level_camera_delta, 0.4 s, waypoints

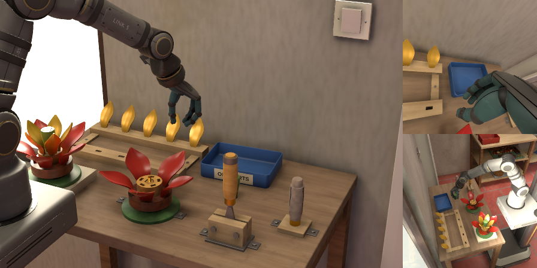R -58 625 1383, -24 97 2, 92 23 33, 17, tips 13 24 105, 18 54 105, 4 55 105. Base. Camera 1592, -1 43 90, 100 1 0

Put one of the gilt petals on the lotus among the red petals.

R524515618503440453499t500500500i500500500m500500500 B500500500
